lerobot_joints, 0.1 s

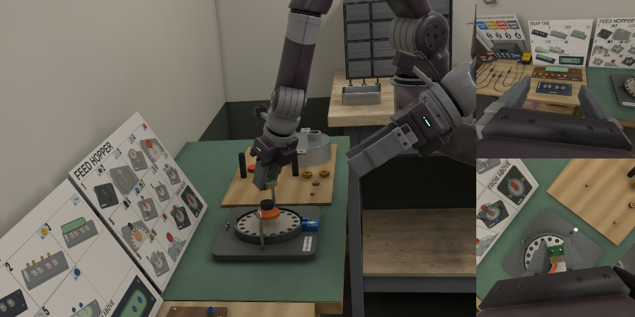R joints -16 25 46 91 -68 28 -39, 440 -182 120, 21 -39 -90, -88 -48 0, 31. L joints 52 -6 38 123 102 51 13, 400 350 338, 85 -15 -50, -29 -93 -23, 94. Torso joints 784. Base. Camera 699 1215 678, -13 -93 -33, -98 18 -10
{"right_j1.pos": -15.6, "right_j2.pos": 25.5, "right_j3.pos": 46.2, "right_j4.pos": 90.7, "right_j5.pos": -67.7, "right_j6.pos": 27.7, "right_j7.pos": -39.1, "right_grip.pos": 33, "left_j1.pos": 52.4, "left_j2.pos": -5.8, "left_j3.pos": 37.9, "left_j4.pos": 123.1, "left_j5.pos": 101.8, "left_j6.pos": 51.5, "left_j7.pos": 13.0, "left_grip.pos": 100, "t1.pos": 784.2, "forward.pos": 0.0, "left.pos": 0.0, "turn_left.pos": 0.0}

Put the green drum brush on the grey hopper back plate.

{"right_j1.pos": -13.5, "right_j2.pos": 26.3, "right_j3.pos": 46.8, "right_j4.pos": 87.4, "right_j5.pos": -79.4, "right_j6.pos": 22.4, "right_j7.pos": -46.3, "right_grip.pos": 23, "left_j1.pos": 52.4, "left_j2.pos": -5.8, "left_j3.pos": 37.9, "left_j4.pos": 123.1, "left_j5.pos": 101.8, "left_j6.pos": 51.4, "left_j7.pos": 13.0, "left_grip.pos": 100, "t1.pos": 784.2, "forward.pos": 0.1, "left.pos": 0.2, "turn_left.pos": 0.0}
